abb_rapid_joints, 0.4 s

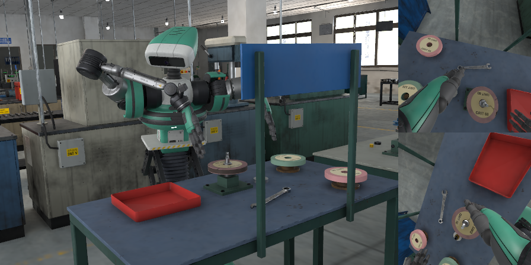R joints -41 143 54 117 105 -34 157, 488 30 226, 16 91 -37, 34 -41 -85, 29, tips 56 104 74, 26 143 98, 5 153 102, -18 145 97, -40 121 87. L joints 123 71 -102 118 97 -71 109, 484 178 236, -2 -72 -69, -61 -54 58, 30, tips 56 -104 75, 27 -143 97, 4 -153 102, -18 -145 97, -40 -123 85. Torso joints 221. Base. Camera 1863 -479 475, -94 31 -17, 32 95 -4
T_ROB_R: MoveAbsJ [-40.5,143.3,53.9,117.2,105.3,-34.1,157.2], vmax, fine, tool0;
T_ROB_R: g_MoveTo 29.1;
T_ROB_R: Set_thumb [56.4,103.8,74.2];
T_ROB_R: Set_index [26.4,142.5,98.4];
T_ROB_R: Set_middle [4.7,153.3,102.1];
T_ROB_R: Set_ring [-18.0,145.2,97.0];
T_ROB_R: Set_little [-39.7,121.3,87.5];
T_ROB_L: MoveAbsJ [123.2,70.6,-101.8,118.0,96.9,-71.3,108.7], vmax, fine, tool0;
T_ROB_L: g_MoveTo 29.8;
T_ROB_L: Set_thumb [55.6,-103.5,74.6];
T_ROB_L: Set_index [26.6,-143.5,97.0];
T_ROB_L: Set_middle [4.3,-153.1,102.1];
T_ROB_L: Set_ring [-17.7,-144.6,97.3];
T_ROB_L: Set_little [-39.8,-122.7,85.1];
Set_torso [221.5];
Set_base [0.0,0.0,0.0];

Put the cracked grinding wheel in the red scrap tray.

T_ROB_R: MoveAbsJ [-40.5,143.2,53.7,117.3,105.2,-34.0,157.1], vmax, fine, tool0;
T_ROB_R: g_MoveTo 30.4;
T_ROB_R: Set_thumb [56.4,103.6,74.2];
T_ROB_R: Set_index [26.9,145.2,94.7];
T_ROB_R: Set_middle [4.8,153.4,101.9];
T_ROB_R: Set_ring [-18.1,145.2,97.0];
T_ROB_R: Set_little [-38.7,121.3,87.5];
T_ROB_L: MoveAbsJ [122.5,72.4,-100.2,117.2,104.8,-67.0,118.4], vmax, fine, tool0;
T_ROB_L: g_MoveTo 29.3;
T_ROB_L: Set_thumb [56.4,-103.9,74.7];
T_ROB_L: Set_index [26.5,-143.5,97.0];
T_ROB_L: Set_middle [4.4,-153.1,102.0];
T_ROB_L: Set_ring [-17.5,-144.5,98.1];
T_ROB_L: Set_little [-39.7,-122.3,85.3];
Set_base [0.0,-0.1,0.0];
